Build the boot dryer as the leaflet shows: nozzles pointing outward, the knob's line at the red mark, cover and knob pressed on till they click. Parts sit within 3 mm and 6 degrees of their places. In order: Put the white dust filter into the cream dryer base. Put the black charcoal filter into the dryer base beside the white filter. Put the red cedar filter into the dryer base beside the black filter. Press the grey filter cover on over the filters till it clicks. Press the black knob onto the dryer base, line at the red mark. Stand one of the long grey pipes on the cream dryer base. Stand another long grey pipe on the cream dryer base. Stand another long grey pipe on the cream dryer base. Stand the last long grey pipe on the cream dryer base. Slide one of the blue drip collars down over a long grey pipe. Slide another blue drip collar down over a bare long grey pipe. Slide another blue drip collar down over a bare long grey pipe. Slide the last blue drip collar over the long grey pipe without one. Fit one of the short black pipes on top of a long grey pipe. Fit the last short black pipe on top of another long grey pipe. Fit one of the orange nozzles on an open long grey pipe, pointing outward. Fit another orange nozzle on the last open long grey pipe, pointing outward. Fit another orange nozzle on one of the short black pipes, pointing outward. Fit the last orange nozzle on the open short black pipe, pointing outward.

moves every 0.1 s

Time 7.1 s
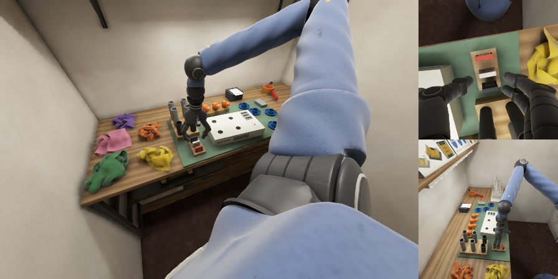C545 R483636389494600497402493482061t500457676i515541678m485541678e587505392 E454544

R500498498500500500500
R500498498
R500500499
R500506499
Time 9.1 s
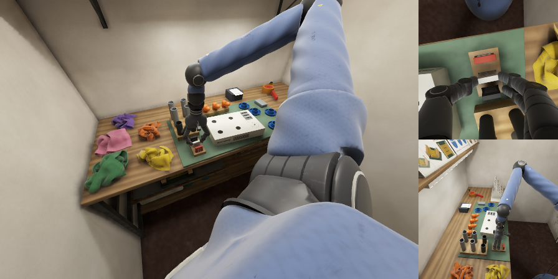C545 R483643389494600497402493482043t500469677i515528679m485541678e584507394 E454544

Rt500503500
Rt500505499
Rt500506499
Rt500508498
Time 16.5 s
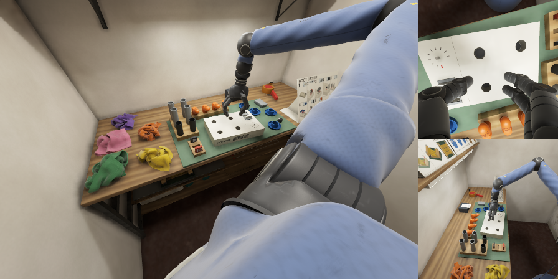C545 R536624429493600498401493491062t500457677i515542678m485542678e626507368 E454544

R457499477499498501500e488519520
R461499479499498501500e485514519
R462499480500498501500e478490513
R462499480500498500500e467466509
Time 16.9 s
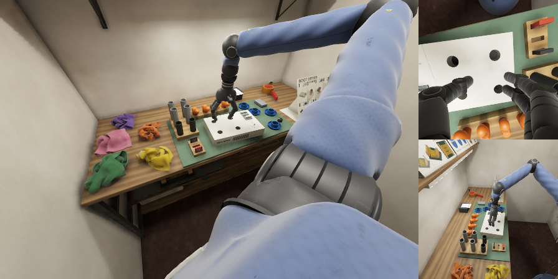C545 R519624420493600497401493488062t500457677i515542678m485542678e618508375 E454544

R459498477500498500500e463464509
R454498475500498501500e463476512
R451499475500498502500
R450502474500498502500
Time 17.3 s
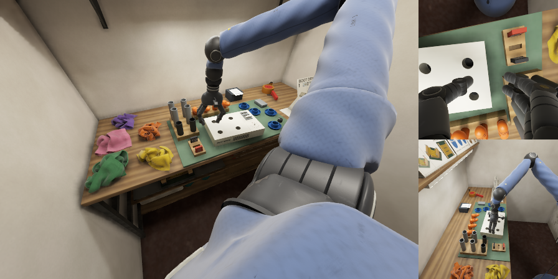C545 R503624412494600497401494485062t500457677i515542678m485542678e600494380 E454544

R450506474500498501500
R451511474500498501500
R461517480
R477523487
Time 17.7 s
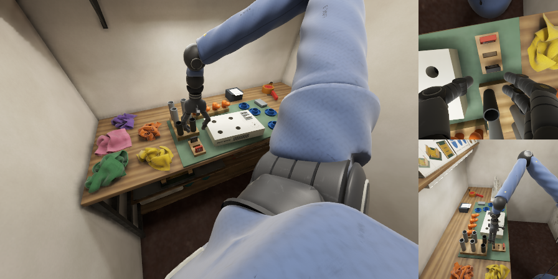C545 R481630400495600497402495483062t500457677i515542678m485542678e579489387 E454544

R491520494500499502500
R498509498
hold
hold
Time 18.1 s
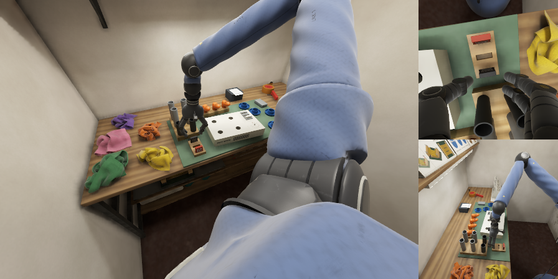C545 R478635399494600497402493482062t500457677i515542678m485542678e576491389 E454544

R499500498
R500507499
R500514499
R500516499
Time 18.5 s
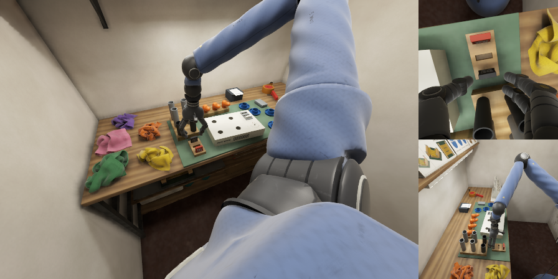C545 R478638399493600497402493482062t500457677i515542678m485542678e575492391 E454544

R500513499
R501507499
hold
hold
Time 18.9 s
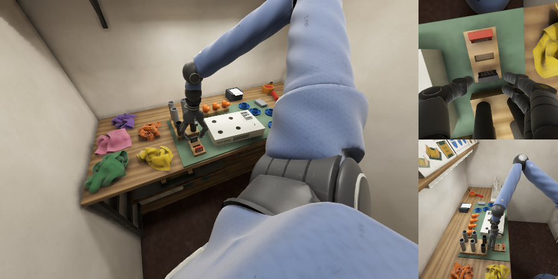C545 R478643399493600497402493482062t500457677i515542678m485542678e574494392 E454544

hold
Rt500510500i500493500
Ri500494501
Rt500510500i500494501
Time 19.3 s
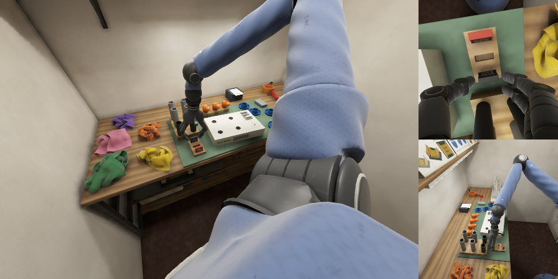C545 R478643399493600497402493482054t500463677i515538678m485542678e574494392 E454544

Rt500507500i500494501
Ri500493500
Ri500493500
Ri500492500
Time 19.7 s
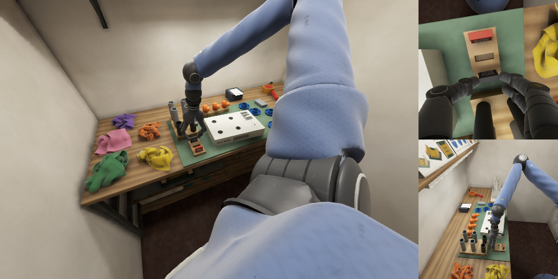C545 R478643399493600497402493482044t500470677i515531679m485542678e574494392 E454544

Ri500492500
Ri500492499
hold
Rt500503499i500493499
Rt500504498
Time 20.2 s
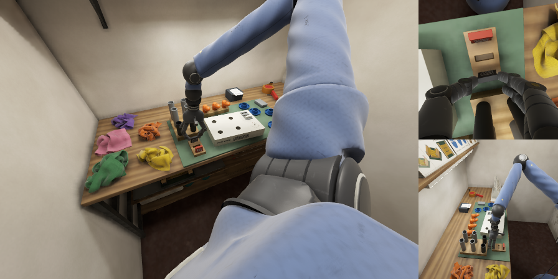C545 R478643399493600497402493482044t500468677i515527679m485542678e574494392 E454544

R500497498t500506498
R500486498t500507498
R502472500
R512462505
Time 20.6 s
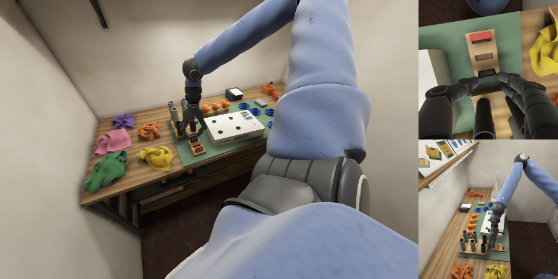C545 R478639399493600497402493482043t500470676i515528680m485542678e576492389 E454544

R523460511500501499500
R534468518
R541477523500501499500
R545485525500502499500
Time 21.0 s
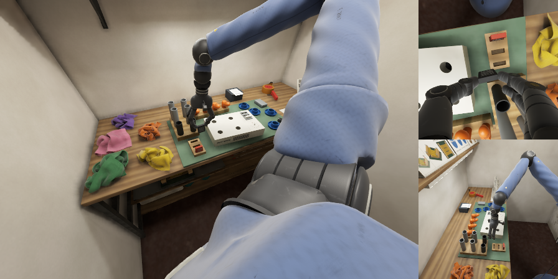C545 R491624407493600497402492483042t500470676i515528680m485542678e594491382 E454544

R547489526
R548492526500502499500
R548493526
R548494526501501498500
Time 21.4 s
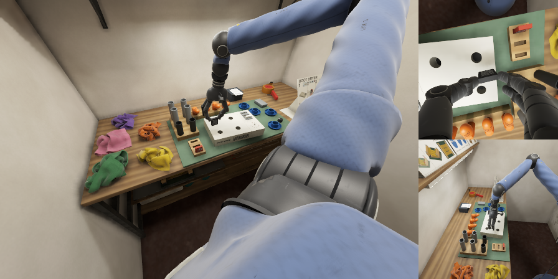C545 R511621418492600497401492485042t500470676i515528680m485542678e611499376 E454544

R547494526501502498500
R548494526
R549494525500502498500e517500486
R548494525e514496486
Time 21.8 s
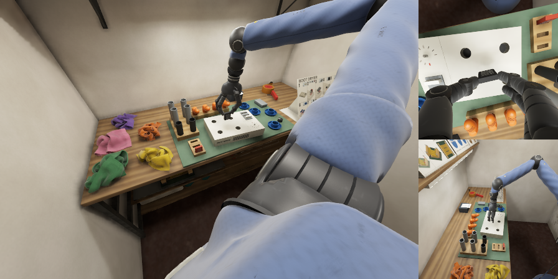C545 R531619429492600497401492488042t500470676i515528680m485542678e622502369 E454544

R548494526501502499500e511495487
R548495526
R549497526
R547502526501501498500
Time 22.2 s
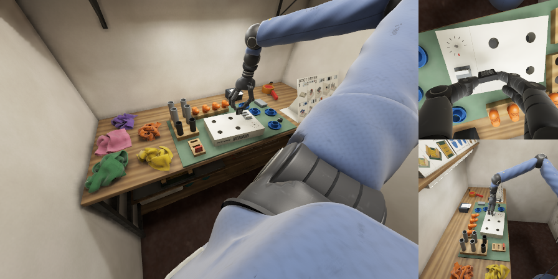C545 R551617441492600497401492489042t500470676i515528680m485542678e627499363 E454544

R544508524
R532516517500501499500
R518520508
R507514502501501499500
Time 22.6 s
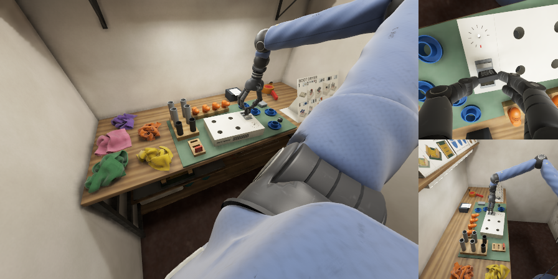C545 R564624448493600497401492490042t500470676i515528680m485542678e628502363 E454544

R502504500
hold
hold
hold
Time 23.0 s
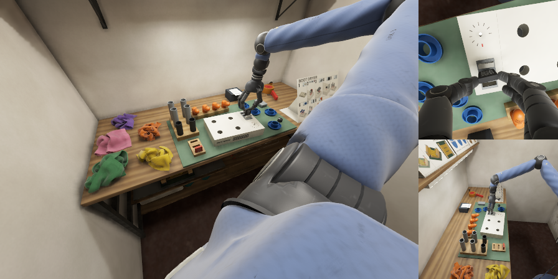C545 R565625449493600498401493491042t500470676i515528680m485542678e628502363 E454544

R499500502500501502500
R499501505499501503500
R499501505499501504500
R499500504499501503500
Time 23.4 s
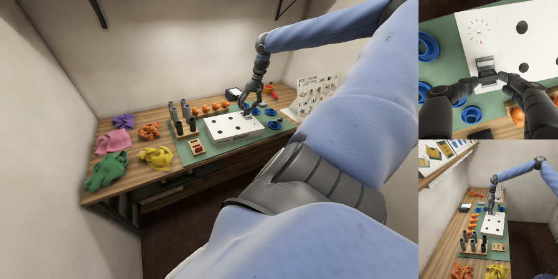C545 R564626451490599497401490492042t500470676i515528680m485542678e629505364 E454544

R499501501
R499502499
R499504498
R500504499
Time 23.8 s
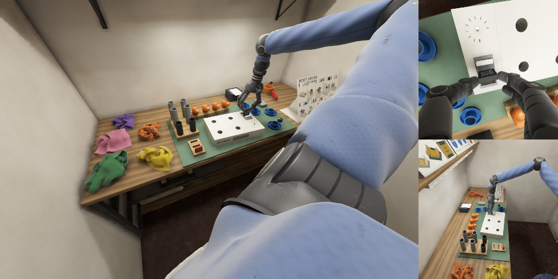C545 R564627451489599496401488493042t500470676i515528680m485542678e629506365 E454544

hold
hold
R500498498
hold
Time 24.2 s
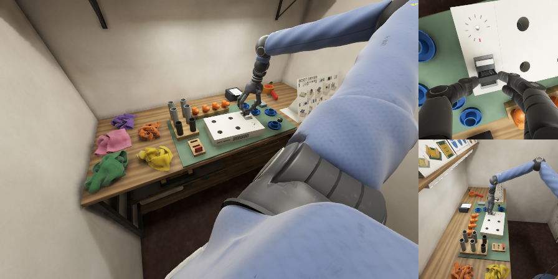C545 R564629451489599496401488493042t500470676i515528680m485542678e629507365 E454544

hold
hold
R500508499
R500518499
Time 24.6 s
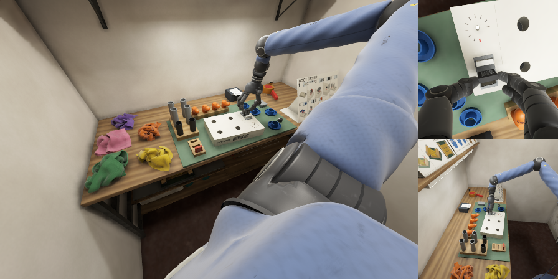C545 R564630451489599496401488493042t500470676i515528680m485542678e629508365 E454544

R500520499
R500513498
R500505498
hold
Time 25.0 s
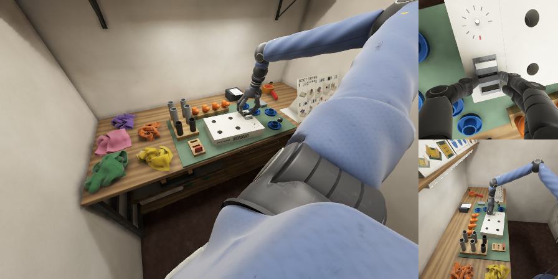C545 R564636451489599496401488493042t500470676i515528680m485542678e629511367 E454544

Rt500504499
R500500498500500501500t500503500
Rt500502500
hold
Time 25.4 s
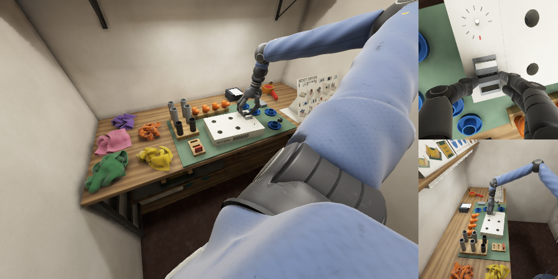C545 R564636452488599497401488493042t500470676i515528680m485542678e630511367 E454544

Rt500501500i500494499
R500500498i500498500
R500499498t500499500i500501500m500501500
R500498498t500498500i500502500m500503500
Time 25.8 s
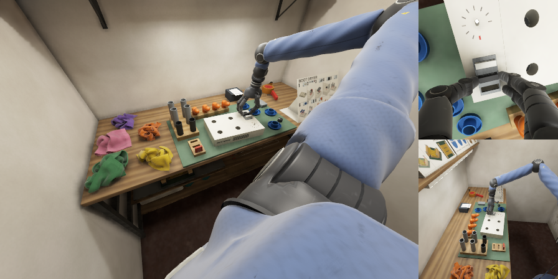C545 R564636451488599496401488493044t500470676i515530681m485542678e630511367 E454544

R500497498t500496500i500503499m500504500
Rt500495500i500504499m500505500
Rt500488500i500514498m500508500
Rt500490500i500511498m500505500
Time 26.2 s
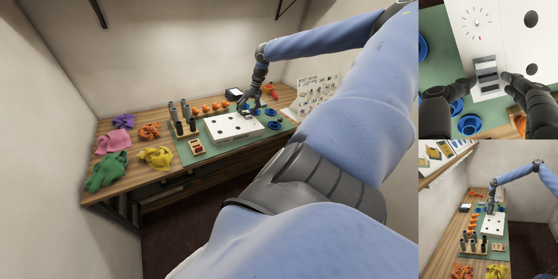C545 R564636451488599496401488493059t500462676i515538679m485548678e630511366 E454544

Rt500493500i500508499m500501500
R499496499m500496500
R498485497i500500499m500494500
R495473494i500499500m500493500
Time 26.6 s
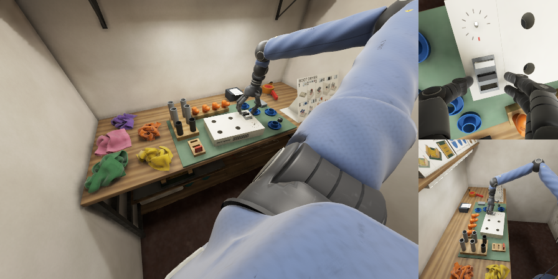C545 R564632451488599496401488493064t500457676i515542678m485545678e630510365 E454544

R483470483e498486495
R470476471500499499500
R462484465500498499500
R460491463
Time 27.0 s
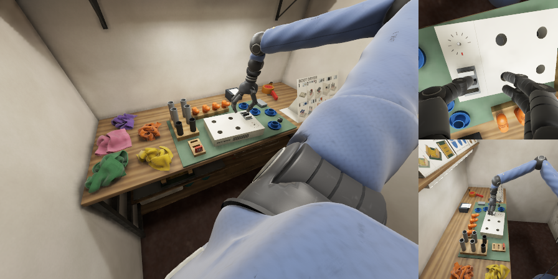C545 R551624440489599497401489491062t500457676i515541678m485542678e630504363 E454544

R460496462500498500500
R460498462500498500500
R459499461499498499500
R459499461499498499500e492509513
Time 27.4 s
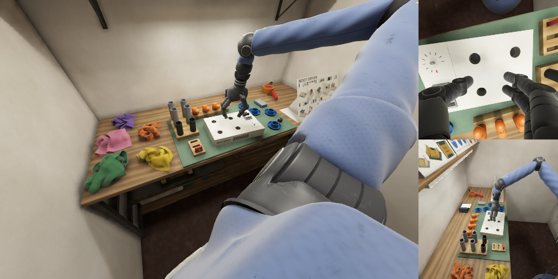C545 R536624426491600497401490489062t500457676i515541678m485542678e628506366 E454544

R459500462500498500500e489509514
R459500462500498500500e488508515
R461500463e485505516
R462499464499498500500
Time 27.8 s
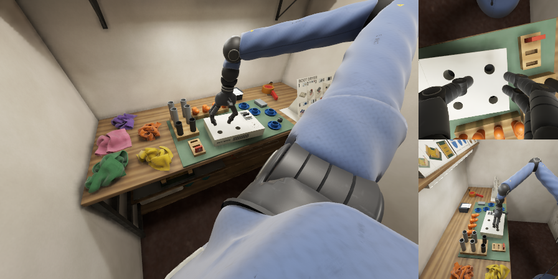C545 R519624410492600498401492487062t500457676i515541678m485542678e622508372 E454544

R463499465
R463499466500498500500
R462500466
R462502465500498500500
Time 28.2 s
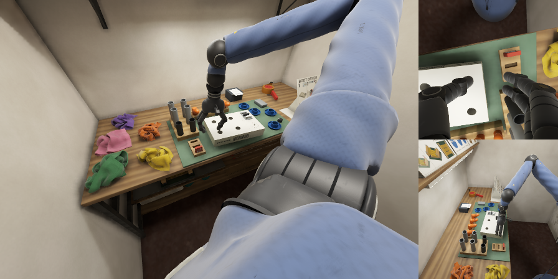C545 R502625394494600498402494484062t500457676i515541678m485542678e609500378 E454544

R462506464
R462511464
R469517471499499501500
R481523482
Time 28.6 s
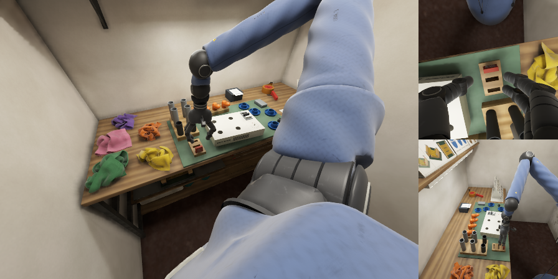C545 R488631381495600498402495482062t500457676i515541678m485542678e589492385 E454544

R492520492
R498510497
hold
hold
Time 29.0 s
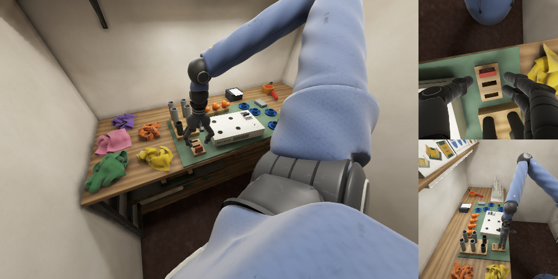C545 R487636380494600497402494482062t500457676i515541678m485542678e585493387 E454544

R500506498
R499515499
R500518500
R500514500
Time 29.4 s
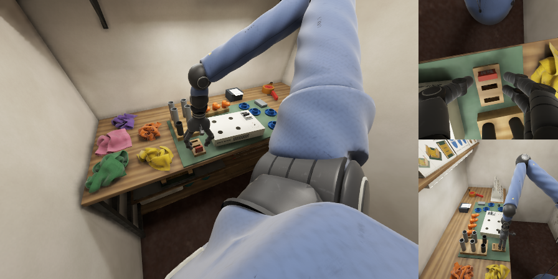C545 R487642380494600497402494482062t500457676i515541678m485542678e583496389 E454544

R500507498
hold
hold
hold
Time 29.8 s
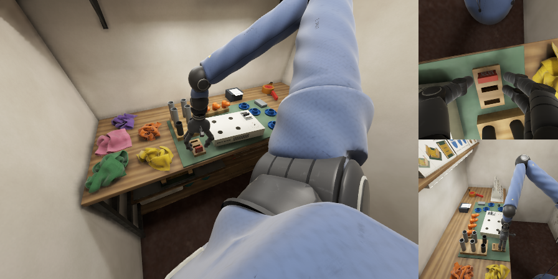C545 R487643380494600497402493482062t500457676i515541678m485542678e582497390 E454544

Rt500510500i500492500
Rt500509501i500493501
Rt500509500
R500499499501500500500t500506500i500493500
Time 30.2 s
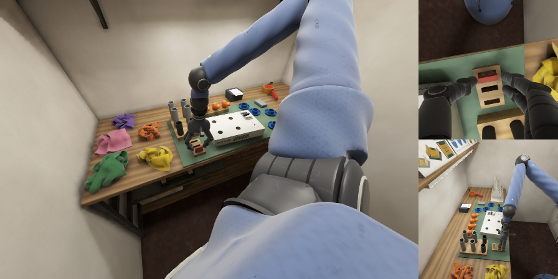C545 R487643380494600497402493482049t500466677i515535679m485542678e582497390 E454544

Ri500492500
Rt500503500i500492499
Ri500492499
Rt500502500i500492499
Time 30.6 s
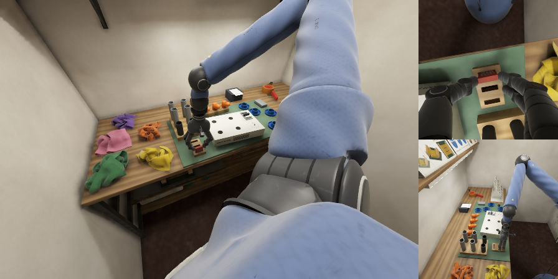C545 R487643380494600498402493482044t500468677i515528679m485542678e582497390 E454544

Rt500503500i500492499
Rt500505500
Rt500507499
Rt500508498
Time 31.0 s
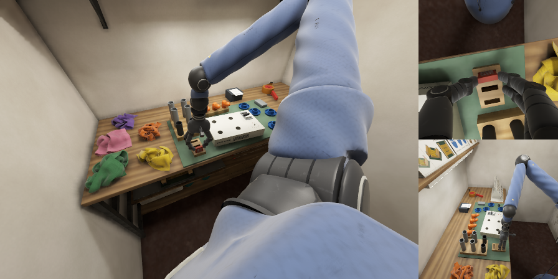C545 R487643380494600498402494482043t500469677i515528679m485542678e582496390 E454544

R500496499t500508497
R501484499
R503470500
R510462508
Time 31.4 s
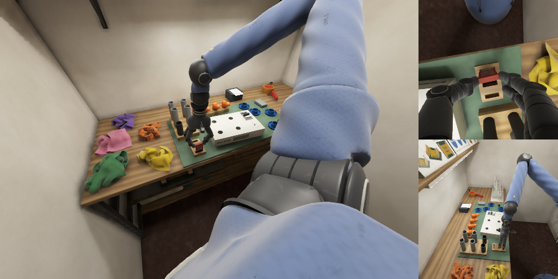C545 R488635381494600498402493482042t500471676i515529680m485542678e586494387 E454544

R520461518
R530468529500501500500
R536478536
R539486539500502499500
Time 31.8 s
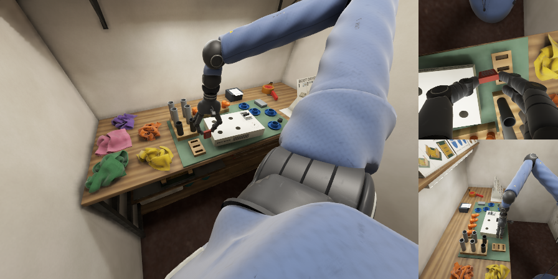C545 R500624394492600497402492483042t500471676i515529680m485542678e605498380 E454544

R540489539
R541492539
R541493539501502498500e522505485
R541494540e511485483
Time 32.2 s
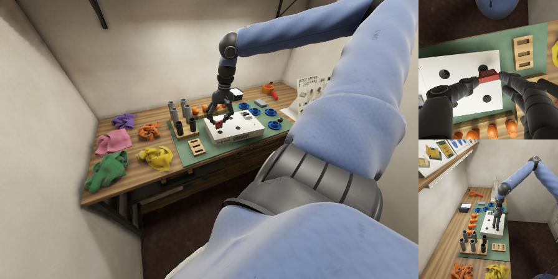C545 R517621411492600497401492485042t500471676i515529680m485542678e619504373 E454544

R541493540501502498500e509483484
R541493540e510492487
R542494540501502499500e509498490
R543493540e507497492
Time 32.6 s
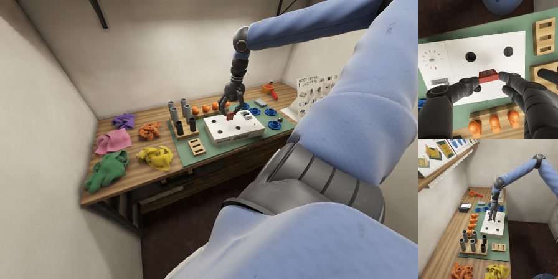C545 R534618428492600497401492488042t500471676i515529680m485542678e623500367 E454544

R542493539e503496495
R541495539501501499500e500497499
R541497539501502499500
R541501539
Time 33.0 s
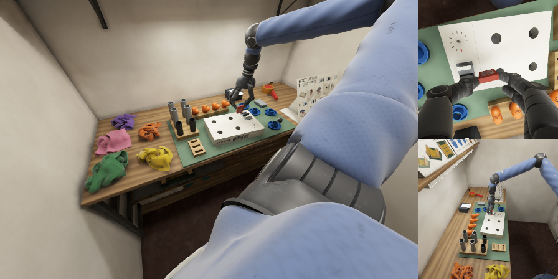C545 R549617443492600497401492489042t500471676i515529680m485542678e624498365 E454544

R539507537501501499500
R529515528501501499500
R518521516
R508516506
